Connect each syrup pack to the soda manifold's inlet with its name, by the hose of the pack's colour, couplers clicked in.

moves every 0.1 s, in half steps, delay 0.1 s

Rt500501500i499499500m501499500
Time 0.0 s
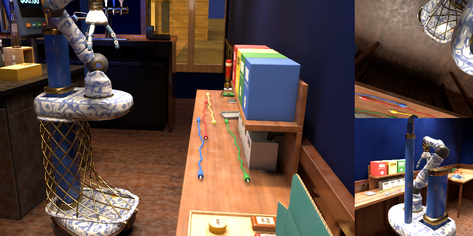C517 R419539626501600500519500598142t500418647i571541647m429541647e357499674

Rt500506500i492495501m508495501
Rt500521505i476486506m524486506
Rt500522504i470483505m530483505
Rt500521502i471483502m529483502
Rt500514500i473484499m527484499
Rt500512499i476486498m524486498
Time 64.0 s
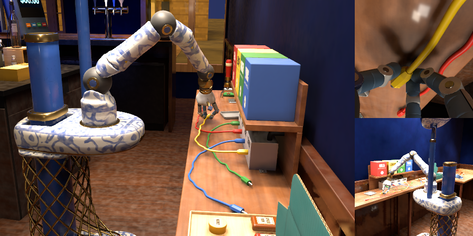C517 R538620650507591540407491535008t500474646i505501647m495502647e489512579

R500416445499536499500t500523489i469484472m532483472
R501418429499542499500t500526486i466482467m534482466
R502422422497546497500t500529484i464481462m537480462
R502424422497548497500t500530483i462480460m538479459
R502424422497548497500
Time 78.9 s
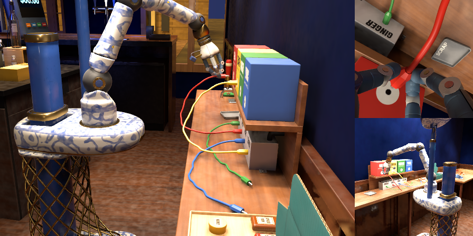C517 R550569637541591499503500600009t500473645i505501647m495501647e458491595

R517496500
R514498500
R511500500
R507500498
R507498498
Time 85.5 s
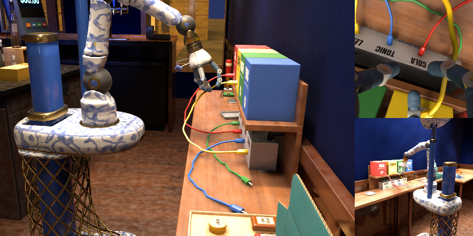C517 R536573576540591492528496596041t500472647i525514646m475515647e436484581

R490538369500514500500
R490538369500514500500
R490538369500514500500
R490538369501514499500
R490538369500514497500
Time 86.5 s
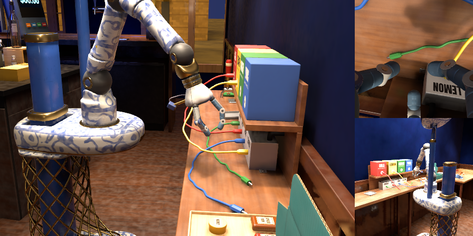C517 R532593507539591485549493587041t500472647i525514646m475515647e454491562

R517536369499514499500
R518536371500514497500e551560427
R521540371500514497500
R527548376499514499500
R529556392499512499500
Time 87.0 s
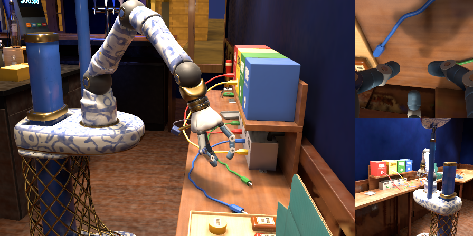C517 R536602476537591482559492581041t500472647i525514646m475515647e467506542

R532566426498510496500
R532566458
R526554481499504499500
R520534491
R513516498499502499500
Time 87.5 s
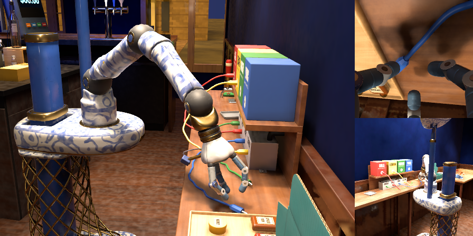C517 R543618458537591479565491576041t500472647i525514646m475515647e476524529

hold
hold
hold
Rt500489500i491495502m509494501
Rm509495502
Ri491495502m509495502
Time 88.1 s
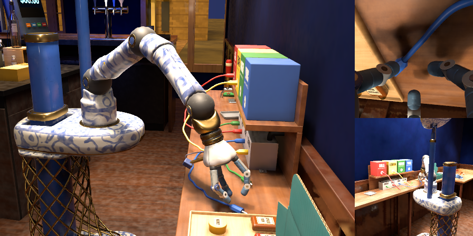C517 R544620457537590479565491575041t500469647i523513647m477514647e477526528

Ri489493499m511493499
Ri490494498m510494498
hold
hold
hold
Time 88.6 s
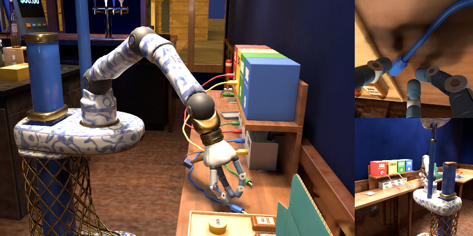C517 R544620457537590478565491575023t500461647i508505647m491505647e477526528

hold
hold
hold
R499500499
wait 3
R506506494500508500500t500505500i496498500m504498500
R511514488499516499500
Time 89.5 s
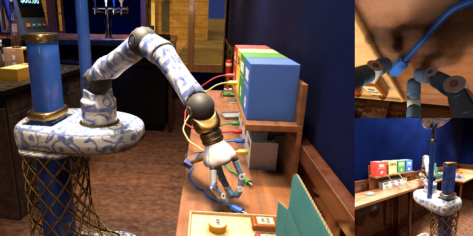C517 R544620457537590478565491575022t500461647i507504647m492504647e477526528

R512524490499514499500t500505500m504498499
R510528496t500505500
R504522496t500505500
R503514497t500505500
Rt500505500
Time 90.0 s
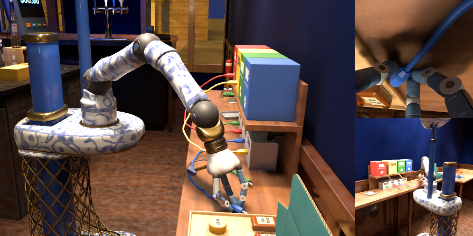C517 R546625455536590475571491570014t500469647i506502648m493503648e480531528

Rt500505500
Rt500512496i483491489m518491489
Rt500523489i469483474m531483474
Rt500532482i461478458m539478458
hold
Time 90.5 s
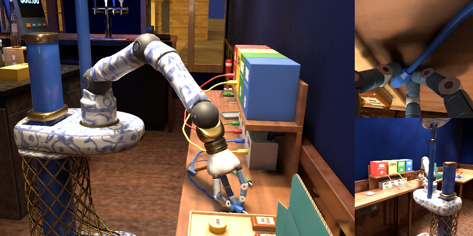C517 R546625455536590475571491570008t500474646i504501647m494502647e480531528

Rm539479459
Ri462479459
R500498500
R500480500
R500454503499496501500t500528485i463480463m537480463
R495428514499490501500t500523489i469483472m532483472
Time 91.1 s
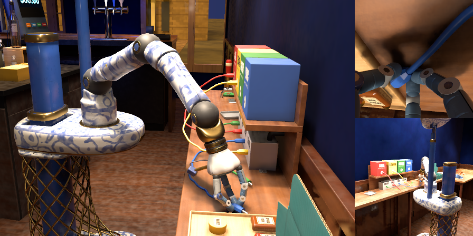C517 R546624455536590475571491570008t500474645i504501647m495502647e480531528

R491416530499484501500t500522490i470484474m531484474
R487408546499478501500t500523489i468483471m533483471
R484408560500474503500t500526486i465481466m536481466e466426542
R483408567500472503500t500529484i463480461m538479461e461428546
R483410570500470503500t500531483i462479459m539479459e457434545
